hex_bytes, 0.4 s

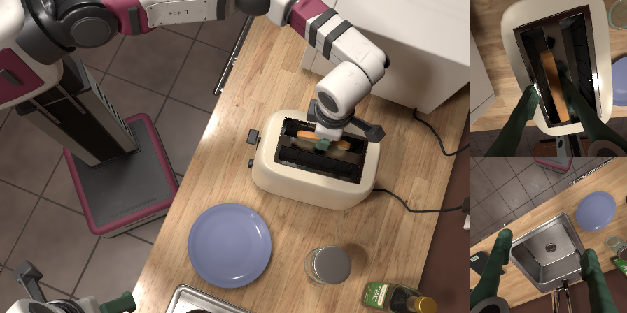R -211 682 -68, 0 100 0, 92 0 39, 100. L 188 849 271, 9 100 -3, -27 0 -96, 32. Camera 1982, 0 97 25, 100 0 0

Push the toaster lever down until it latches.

80080080080080080000066C84D5E687383692FAE5
